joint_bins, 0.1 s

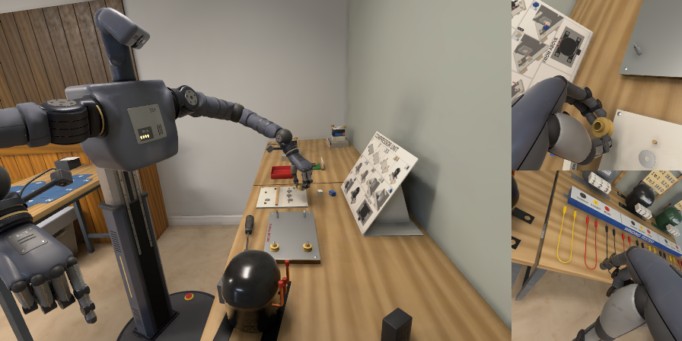R joints 73 102 -83 116 76 -44 21, 431 -480 230, 0 0 -100, 100 0 0, 72, tips 15 -12 123, 15 105 124, 6 43 74, -10 40 66, -22 39 60. L joints 17 75 -38 99 75 -36 -6, 488 405 83, 0 0 -100, -92 40 0, 21, tips 15 -28 124, 23 -64 125, 6 -63 125, -10 -42 59, -22 -41 54. Torso joints 766. Base. Camera 873 -628 538, -48 82 -32, 88 48 -8

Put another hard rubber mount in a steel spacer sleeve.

128 128 128 128 128 128 128 189 128 128 128 128 128 128 128 128 128 128 128 128 128 128 128 136 116 127 130 113 116 140 17 128 128 128 128 128 128 128 128 128 128 128 128 128 128 128 128 128 128 128
